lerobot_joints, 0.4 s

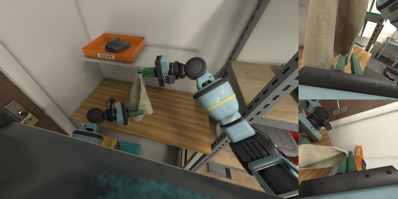R joints 61 2 -43 80 90 -58 45, 480 161 1155, -2 97 -23, -1 23 97, 3. L joints 6 8 8 107 82 -68 111, 433 160 958, 52 -84 -15, -85 -52 -1, 15. Torso joints 519. Base. Head 15 47. Camera 86 21 1443, 66 18 -73, 26 -97 0
{"right_j1.pos": 60.8, "right_j2.pos": 1.8, "right_j3.pos": -43.2, "right_j4.pos": 80.1, "right_j5.pos": 90.1, "right_j6.pos": -58.0, "right_j7.pos": 45.3, "right_grip.pos": 3, "left_j1.pos": 5.6, "left_j2.pos": 8.2, "left_j3.pos": 7.7, "left_j4.pos": 106.9, "left_j5.pos": 81.8, "left_j6.pos": -67.8, "left_j7.pos": 111.4, "left_grip.pos": 14, "t1.pos": 518.9, "forward.pos": 0.0, "left.pos": 0.0, "turn_left.pos": 0.0, "pan.pos": 15.0, "tilt.pos": 47.1}

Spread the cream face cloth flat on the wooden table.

{"right_j1.pos": 60.8, "right_j2.pos": 1.8, "right_j3.pos": -43.2, "right_j4.pos": 80.1, "right_j5.pos": 90.1, "right_j6.pos": -58.0, "right_j7.pos": 45.2, "right_grip.pos": 3, "left_j1.pos": 5.6, "left_j2.pos": 8.2, "left_j3.pos": 7.7, "left_j4.pos": 106.9, "left_j5.pos": 81.8, "left_j6.pos": -67.8, "left_j7.pos": 111.4, "left_grip.pos": 9, "t1.pos": 518.9, "forward.pos": -0.1, "left.pos": 0.0, "turn_left.pos": 0.0, "pan.pos": 15.0, "tilt.pos": 47.1}
